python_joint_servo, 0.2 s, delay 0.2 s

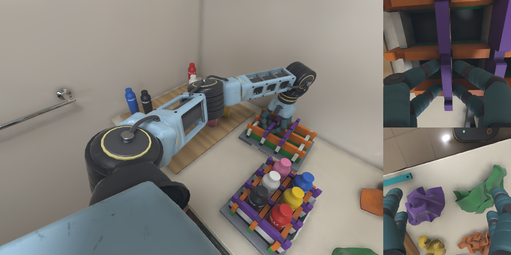R joints -8 126 23 119 -53 83 127, 379 -286 1163, 0 0 -100, 0 100 0, 112, tips 19 -66 131, 19 66 131, -19 66 131, -19 -66 131. L joints 74 38 -66 53 -110 95 -63, 598 352 972, -2 4 -100, 26 -96 -4, 16, tips 19 15 131, 19 -17 131, -19 -15 131, -19 15 130. Torso joints 751. Base. Head 62 45. Camera 92 72 1453, 33 62 -71, 88 -47 0
right.servo_j([-0.138, 2.202, 0.404, 2.083, -0.919, 1.446, 2.218])
right.gripper.move(0.112)
right.move_thumb(0.019, -0.066, 0.131)
right.move_index(0.019, 0.066, 0.131)
right.move_middle(-0.019, 0.066, 0.131)
right.move_ring(-0.019, -0.066, 0.131)
left.servo_j([1.292, 0.655, -1.157, 0.925, -1.927, 1.652, -1.095])
left.gripper.move(0.016)
left.move_thumb(0.019, 0.015, 0.131)
left.move_index(0.019, -0.017, 0.131)
left.move_middle(-0.019, -0.015, 0.131)
left.move_ring(-0.019, 0.015, 0.130)
torso.move(0.751)
base.move(0.000, 0.000, 0.000)
head.move(1.081, 0.785)

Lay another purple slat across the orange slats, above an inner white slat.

right.servo_j([-0.137, 2.201, 0.403, 2.083, -0.919, 1.446, 2.218])
left.servo_j([1.302, 0.656, -1.155, 0.930, -1.926, 1.663, -1.093])
left.gripper.move(0.019)
left.move_thumb(0.019, 0.018, 0.131)
left.move_index(0.019, -0.018, 0.131)
left.move_middle(-0.019, -0.018, 0.131)
left.move_ring(-0.019, 0.024, 0.131)
